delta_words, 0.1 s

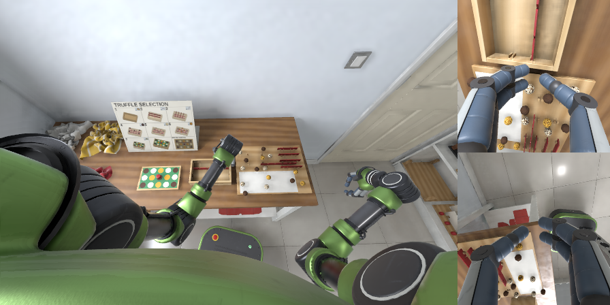R 535 742 239, 0 100 0, -6 0 -100, 13, tips 0 -16 145, 12 15 147, -12 15 147. L 8 812 410, 0 100 -9, -3 9 100, 14, tips 0 16 146, 12 -15 146, -12 -15 146. Base. Camera 1709, 0 87 49, 100 0 0

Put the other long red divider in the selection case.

R right 0 open 1t500500501i500500500m500500500 L right 70 away 6 tipaway 0 open 1t500500500i500500500m500500500 B500500500
